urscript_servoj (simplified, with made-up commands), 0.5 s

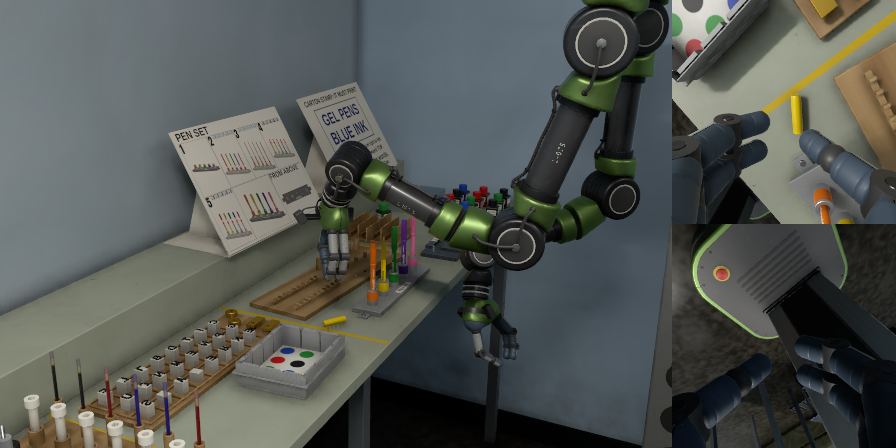R joints -41 -5 81 29 -63 161, 250 43 735, -50 -6 -86, -44 -84 32, 17, tips 0 -18 145, 12 16 147, -12 16 147. L joints 11 12 105 24 -91 129, 558 291 976, -1 15 -99, 73 -68 -11, 21, tips 0 20 145, 12 -18 147, -12 -19 147. Torso joints 703. Base. Camera -111 1621 1545, 42 -86 -30, -90 -44 0
right: servoj([-0.7225, -0.0834, 1.4172, 0.5044, -1.1031, 2.8145])
right: rq_move(221)
right: set_thumb([0.000, -0.018, 0.145])
right: set_index([0.012, 0.016, 0.147])
right: set_middle([-0.012, 0.016, 0.147])
left: servoj([0.1910, 0.2027, 1.8346, 0.4105, -1.5955, 2.2579])
left: rq_move(212)
left: set_thumb([0.000, 0.020, 0.145])
left: set_index([0.012, -0.018, 0.147])
left: set_middle([-0.012, -0.019, 0.147])
set_torso([0.703])
set_base([0.000, 0.000, 0.0000])

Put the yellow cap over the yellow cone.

right: set_middle([-0.012, 0.016, 0.146])
left: servoj([0.2153, 0.1647, 1.7277, 0.4474, -1.4168, 2.3852])
left: rq_move(213)
left: set_thumb([0.000, 0.019, 0.145])
left: set_index([0.012, -0.018, 0.146])
left: set_middle([-0.012, -0.018, 0.147])
set_base([0.000, 0.000, -0.0001])
